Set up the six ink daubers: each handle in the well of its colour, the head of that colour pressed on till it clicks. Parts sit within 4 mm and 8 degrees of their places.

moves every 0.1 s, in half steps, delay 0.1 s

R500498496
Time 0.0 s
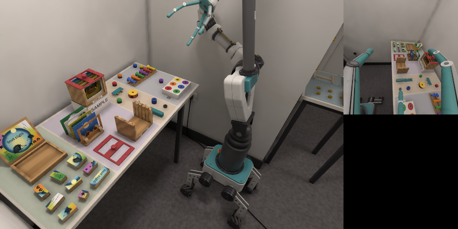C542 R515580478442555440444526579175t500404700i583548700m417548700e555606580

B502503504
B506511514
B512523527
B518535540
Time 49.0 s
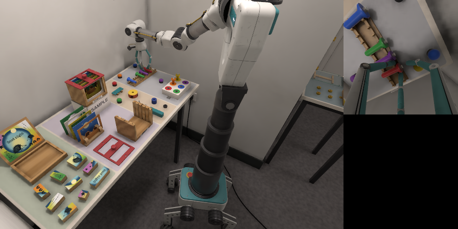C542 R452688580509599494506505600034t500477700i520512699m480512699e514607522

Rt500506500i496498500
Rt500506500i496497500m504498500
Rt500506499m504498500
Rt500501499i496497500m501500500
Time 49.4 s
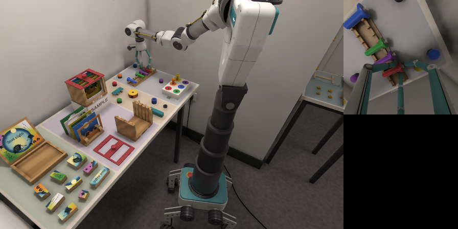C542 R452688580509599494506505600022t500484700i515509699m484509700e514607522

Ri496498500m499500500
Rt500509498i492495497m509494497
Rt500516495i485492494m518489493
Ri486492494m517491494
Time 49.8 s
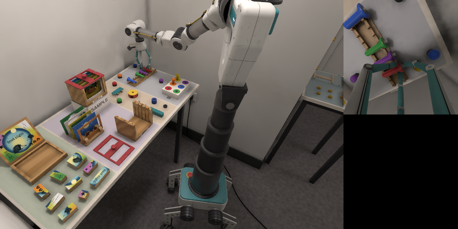C542 R452689580509599494506505600019t500485699i513508699m485509699e514607522

R504494497502500501500t500516495i483490493m518489493
R505490496504500506500t500514495i483489492
R505486494508500511500
R508482493510498516500
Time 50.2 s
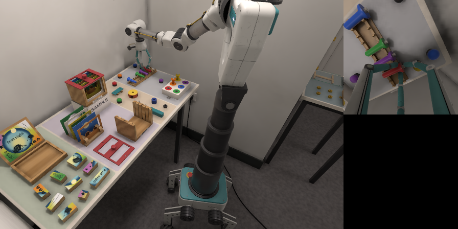C542 R452688580506600496506504600018t500486699i513508699m485509699e517610521

R509478491513498523500
R510476489515498528500
R513474489519498532500
R515470488522498536500i484488493m519489493
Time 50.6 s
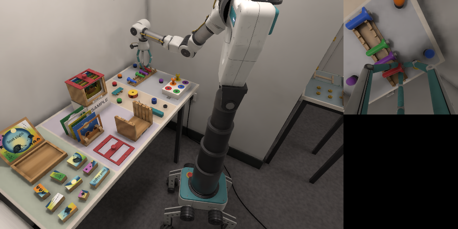C542 R452685579492600504505497600018t500486699i513508699m485509699e530619518

R518470482525496540500
R522470480526496541500
R527476473525494542500e616550445
R533478467526494541500e621546436
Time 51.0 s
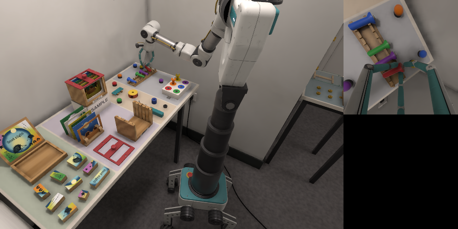C542 R454680577470594517505484599018t500486699i513508699m486509699e547629510

R539482455526492541500
R546482441526492541500
R554480429528492541500
R563476417528492541500t500515495i482488492m519487492
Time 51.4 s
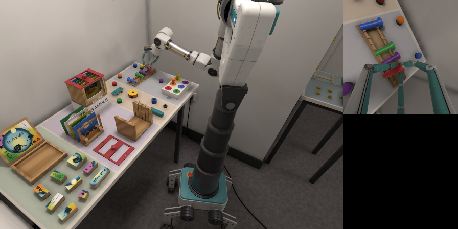C542 R459677570449581528506471596018t500486699i513508699m486509699e568635496

R566474410528492541500
R567474409527492539500t500517495i479487491m521486491
R567476409526492538500t500519493i477485489m524485489
R564476411525494535500t500520493i476484489m525484488
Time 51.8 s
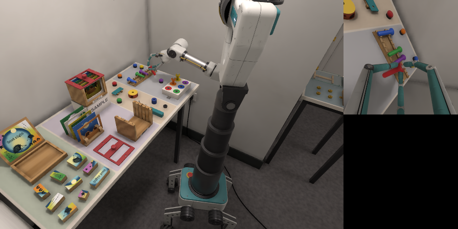C542 R468672556432563536509459591018t500486699i513508699m486508699e589636473

R562476415523494534500
R560478418522496532500t500518494i478486490m522486490
R559480420520496531500t500516495i481487492m520488492
R556482421518496531500t500514496i483489493m517489493
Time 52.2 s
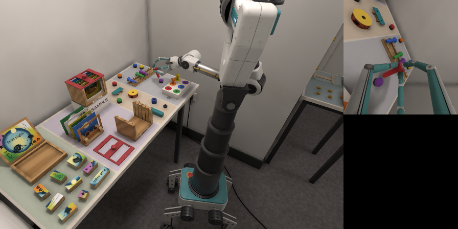C542 R477668543421545541515450585018t500486699i513507699m486508699e604630454

R554480425516498531500
R555480427513500531500
R555482427511502531500
R556484425510502530500
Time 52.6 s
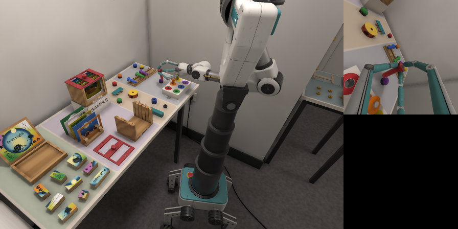C542 R486664532414528543524447581018t500485699i513507699m486508699e616620443

R554486429508502529500
R552490434506502528500
R545496442505504525500
R539504450504504522500
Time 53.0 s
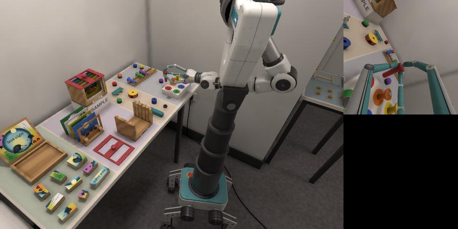C542 R495661521412513546533448579018t500485699i513507699m486508699e625611439

R528508463504502518500
R518514473
R510514485504500506500
R503510490501500503500
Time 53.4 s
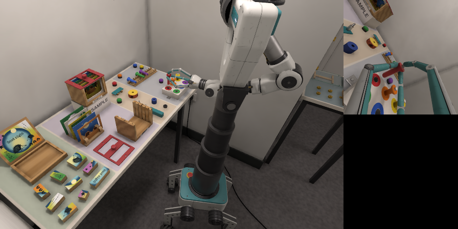C542 R499662516412505547538450578018t500485699i513507699m486508699e627609439

R500506496
hold
hold
hold
hold
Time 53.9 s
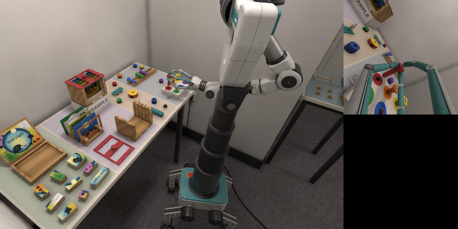C542 R499663516412505547538450578018t500485699i513507699m486508699e627610440

hold
Ri484488492
R496500498
R494500499
hold
R496500500
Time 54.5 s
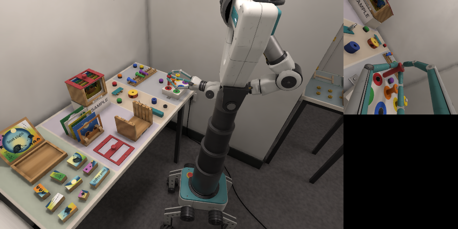C542 R499663516412505547538450578018t500485699i514507698m486508699e626610440

hold
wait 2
R498500499
R497504501499500497500
R496506503
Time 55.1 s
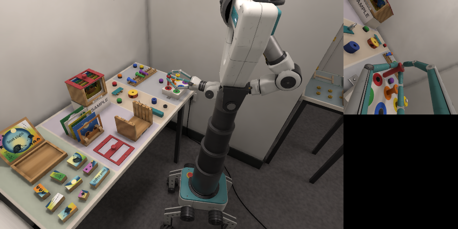C542 R499664516412505547538450578018t500485699i514507698m486508699e626610440

R497510501
R497512501
R498512499i483489493m516488493
R498512499
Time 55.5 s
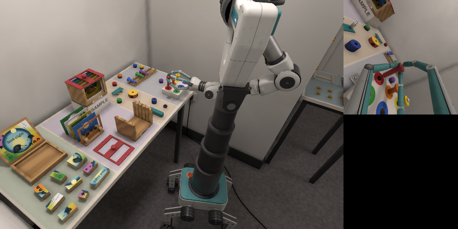C542 R498666517412506547538450578018t500485699i514507698m486508699e626611441

R499512497
R499514497
R499514497
R498512499
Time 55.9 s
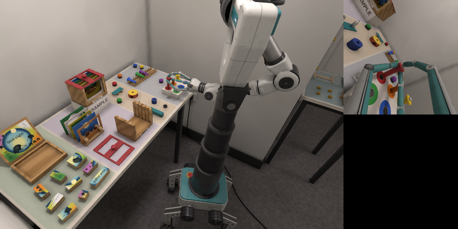C542 R498668517412506547538450578018t500485699i513507698m485507699e625612441

R498512499
R498512499
R498512499
R498512499
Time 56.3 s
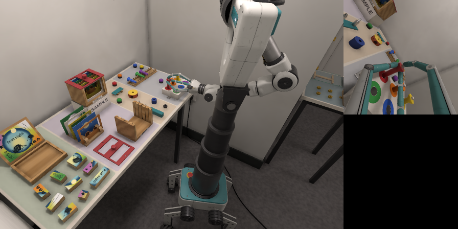C542 R499670517412506547538450578018t500485699i513507698m485508699e624613442

R499512497
R499514497
R499514497
R498512499
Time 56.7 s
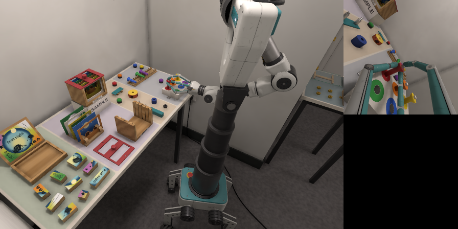C542 R499673517412506547538450578018t500485699i513507698m485508699e624614443

R498512499
R498512499
R499514497
R496512498
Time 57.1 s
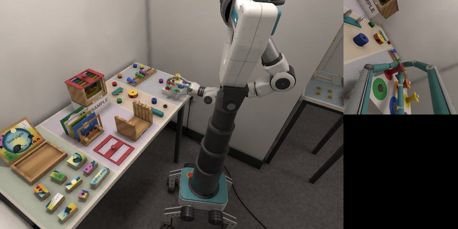C542 R499675517412506547538450578018t500485699i513507698m485508699e623614444

R496512498
R498510499
R499506497
hold
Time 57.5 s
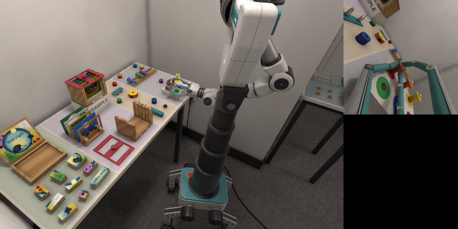C542 R499677517412506547538450578018t500485699i513507698m485508699e622615444

Ri484488493
hold
hold
Rt500510497i490493496m511493496
R501498498t500502499i497498499m503498499
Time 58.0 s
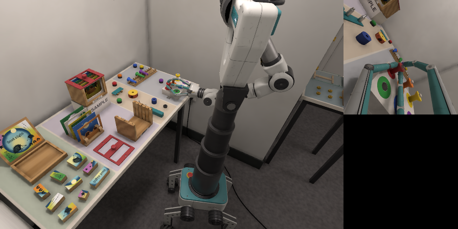C542 R498677517412506547538450578019t500485700i514507699m485508699e622615444

R502498496t500499500i501500500m499500500
R507496495t500499500i501501500m499500500
R517482489499500497500t500499500i502501500m498501500
R527468482496500494500t500498500i502501500m498501500
R523452485491500486500t500492500i505503500m494504500
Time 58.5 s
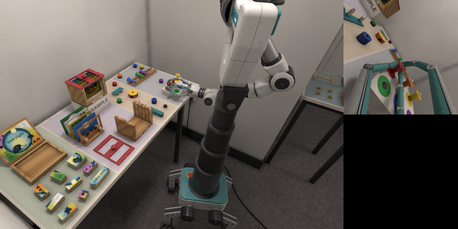C542 R500676516412507547538450578024t500482700i516508699m483509699e625613443

R510444494489498481500t500493500m495503500
R486448513487496477500t500496500i503503501m498502500
R464458531487492477500i502502501
R440468548486488479500
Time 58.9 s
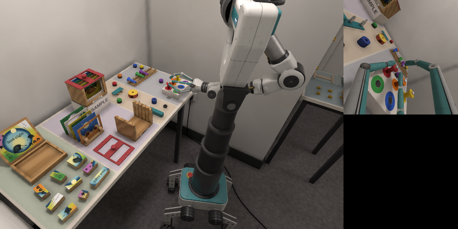C542 R502669516413518545532451581036t500475700i520511699m478512699e628608438

R424476560485484481500
R414484571485484481500
R409490577484486478500
R411500582486492475500
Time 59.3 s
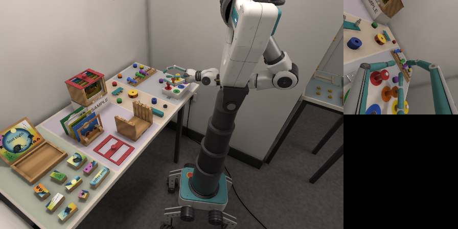C542 R490666525412531536519455587036t500476700i521512700m479512699e623616451

R412506583485498472500e418574595
R419516582487506469500e399574579
R426522583488512467500e383572566
R431530586487518464500
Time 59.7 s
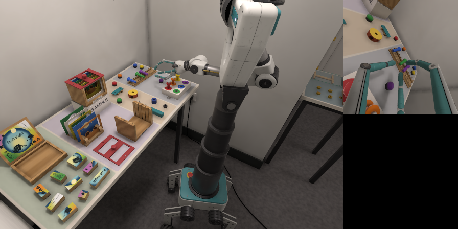C542 R476669538417547531512460591036t500476700i521512700m479512699e608628464

R431534586488522462500
R433532582487522460500
R436526577485520459500
R439514570483516458500
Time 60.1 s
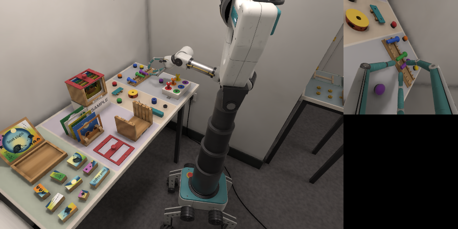C542 R466676552433565535514464592036t500476700i521512700m479512699e585637473

R441504562480512456500
R442494556477508457500
R443486549475504456500
R447480542473502457500
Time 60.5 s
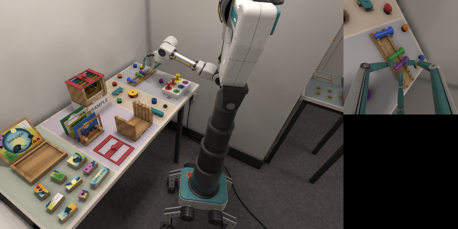C542 R457679562452582531512471595036t500476700i521512700m479512699e562637490

R450476537470500458500
R455480531470500458500
R461486527470500458500
R466494523472500459500
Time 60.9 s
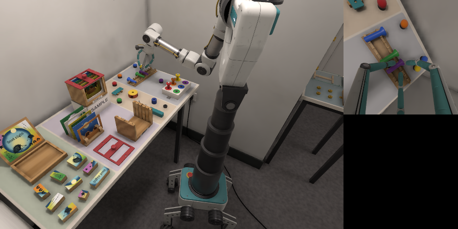C542 R450677568474595517507485599036t500476700i521512700m479512699e539629506

R473502518474500462500
R479508514477500466500
R486512509482500470500
R493510505485500477500
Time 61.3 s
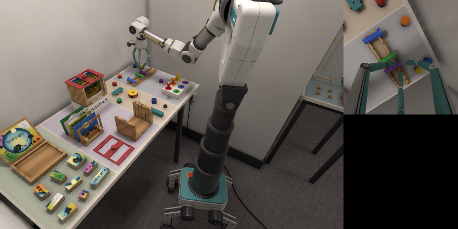C542 R447679570495600503505498600036t500476700i521512700m479512699e522618514

R496510503489500481500
R500506500491500486500
R500504500
R501502498496500495500
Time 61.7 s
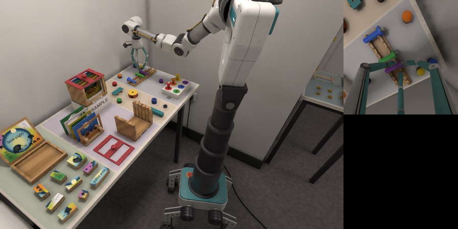C542 R446681571506600496505504600036t500476700i521512700m479512699e514612516

hold
R502498496499500497500
R502498496
hold
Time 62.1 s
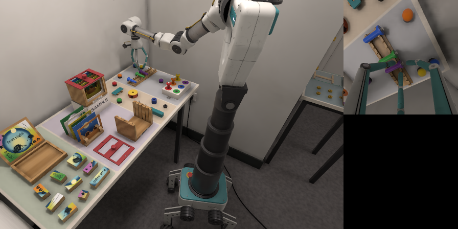C542 R446681571508600494505505600036t500476700i521512700m479512699e513611517

hold
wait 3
R505496496
hold
R506494496
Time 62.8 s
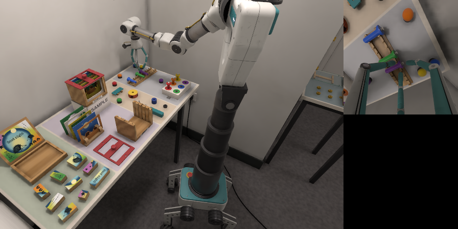C542 R446681570508600494505505600036t500476700i521512700m479512699e513611517

hold
hold
R502496496
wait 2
R501502498
R501508503500502500500
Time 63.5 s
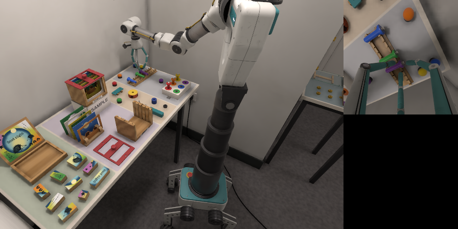C542 R447681570508600494505505600036t500476700i521512700m479512699e513611517

R501516503
R502522501
R501524498
R502524496
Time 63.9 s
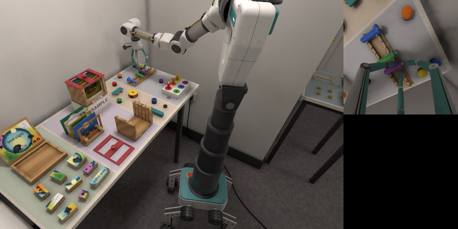C542 R447685571508599494506505600036t500476700i521512700m479512699e512610517

R502520496
R504516497
hold
R501502498
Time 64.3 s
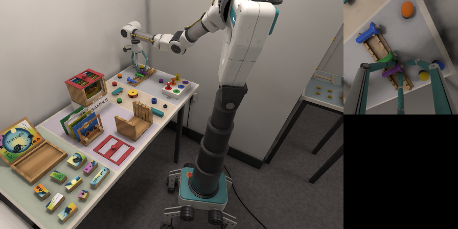C542 R447688571508599494506505600036t500476700i521512700m479512699e512610516

hold
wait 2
R504496497
Rt500505500i496498500m504498500
Rt500506500i495497500
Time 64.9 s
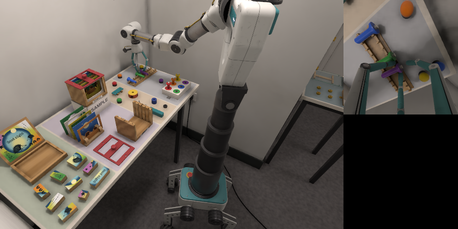C542 R446689571508599494506505600035t500476700i521512700m479512699e512610516

Rt500506500m504498500
Rt500506500i495497500m504498500
Rt500506500i495497500m504497500
Rt500506500i495497500m504497500
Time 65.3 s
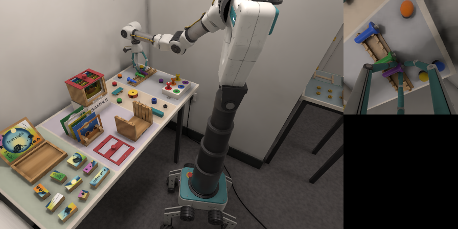C542 R446689571508599494506505600022t500484700i515509700m484509700e512610516

Rt500504498i495497498m504498498
Rt500511495i485492493m514492494
Rt500519492i476486489m523487490
Rt500521492i474485488m526485489
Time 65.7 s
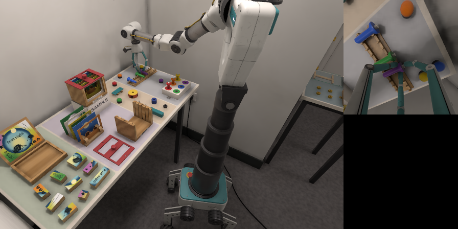C542 R446689571508599494506505600020t500485699i514508700m485509699e512610516

R502494496501500503500
R503492495504500506500i474484488m525486489
R505488494508500511500t500519493
R508482493512500515500
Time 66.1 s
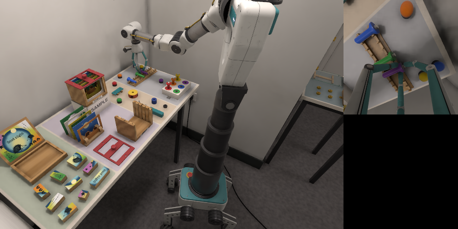C542 R446688571506600495506504600018t500486699i513508699m486508699e514612516

R511478492516500522500
R514474489519498525500
R519472485521498529500
R525470481525496531500e603558470
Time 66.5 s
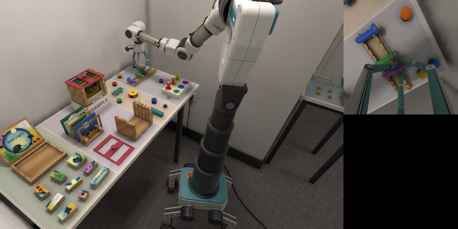C542 R447685571495600504506496600018t500486699i513508699m486508699e526622512

R532470478527496534500
R540472475529494535500
R548474468531492536500
R558474462531490536500
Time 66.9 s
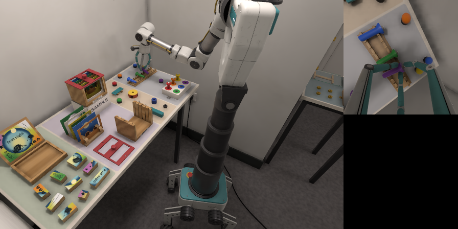C542 R450681569476595518505482598018t500486699i513508699m486508699e546631504

R566476455532490534500
R575474451532488534500m526487489
R581472447532488534500
R583466444531488536500
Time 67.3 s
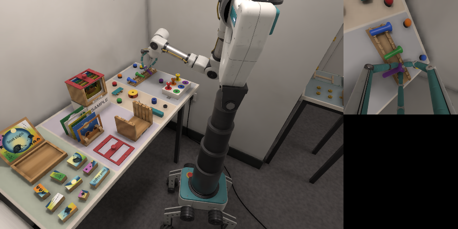C542 R459677563456584532504466594018t500486699i514508699m486509699e570637491

R584460442527490539500e656486398
R582454441525490540500
R579450442522492540500
R575446442520492540500
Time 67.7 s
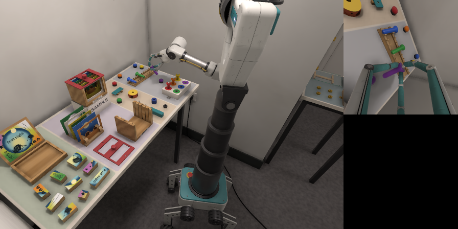C542 R471670554438567540507454588018t500486698i514508699m486509699e595634474

R574442444516494540500
R570442446514494539500
R569446448512496538500
R569452452513498536500
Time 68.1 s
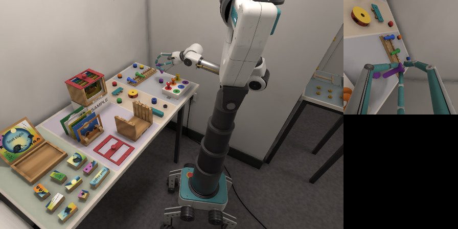C542 R482660546424549543515449585018t500487698i514508699m486509699e612625458

R570460455512500533500
R573470459511502531500
R575478464510502530500
R579490469509504527500
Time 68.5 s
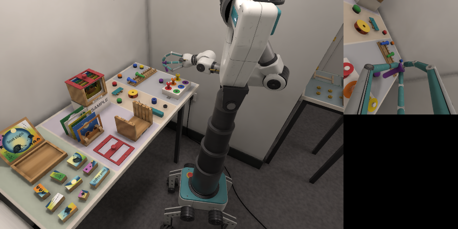C542 R494652539417531546525447581018t500487698i514508699m486509699e624614446

R583502473510506525500
R591516480509510522500
R597528482509512522500
R597538487508514520500
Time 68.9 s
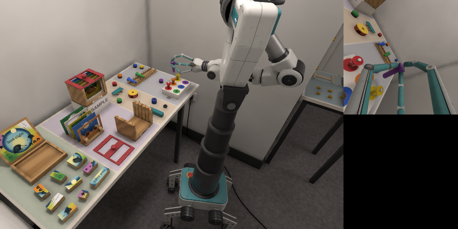C542 R508652535415518550535448578018t500487698i514508699m486509699e632604440

R592544491506514519500
R578544493504512513500
R562542494503510511500
R541538494503508508500
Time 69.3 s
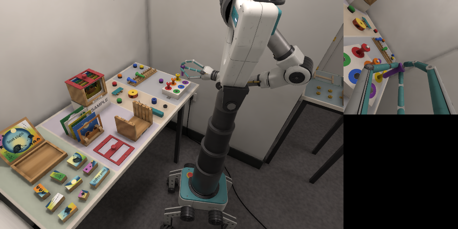C542 R522658535418508556545449573018t500487698i514508699m486509699e633601438

R524530497t500518494
R510520498
hold
hold
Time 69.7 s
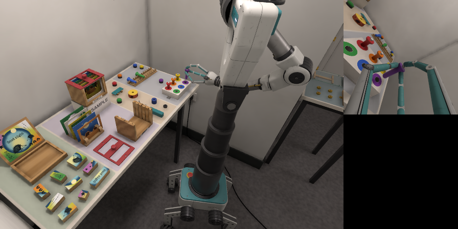C542 R527663534419505559549450571018t500486699i514508699m486509699e633602438

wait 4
R496500498
R494500499
hold
hold
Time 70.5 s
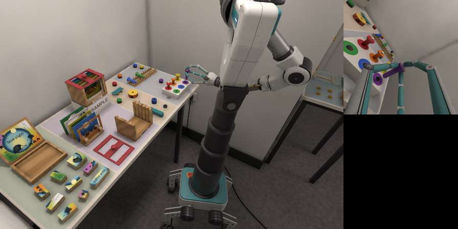C542 R527664535419505559549450571018t500486699i514508699m486509699e632603438

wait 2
R496500498
R495504502
R495506502
R495510502t500517494i473484487m526486488
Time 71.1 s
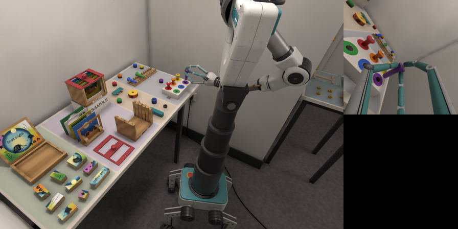C542 R526664535419505559549450571018t500486699i514508699m486509699e632603439

R496510498
R496512498e492512503
R498512499
R498514499
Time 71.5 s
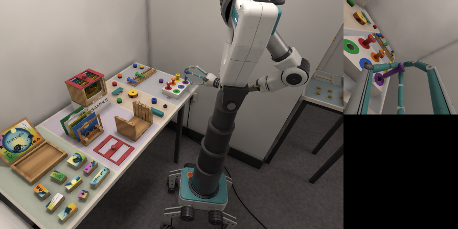C542 R526666535419505559549450571018t500486699i514508699m487509699e631605439

R498512499
R498512499
R497512496
R497512496
